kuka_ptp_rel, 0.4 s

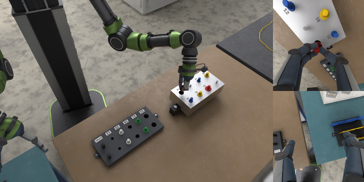R joints -1 16 106 40 -95 84, 645 -136 204, 53 2 -85, 14 -99 6, 126, tips 0 -75 146, 12 74 147, -12 74 147. L joints 46 24 89 36 -94 122, 509 566 145, 0 0 -100, 94 -35 0, 1, tips 0 9 145, 12 -10 146, -12 -8 147. Torso joints 676. Base. Camera 1017 153 896, -58 20 -79, 33 94 0

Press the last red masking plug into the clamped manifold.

L: PTP_REL {A1 0.06, A2 -0.75, A3 -2.18, A4 -0.02, A5 2.32, A6 -1.78}
L: GRIP(0.0)
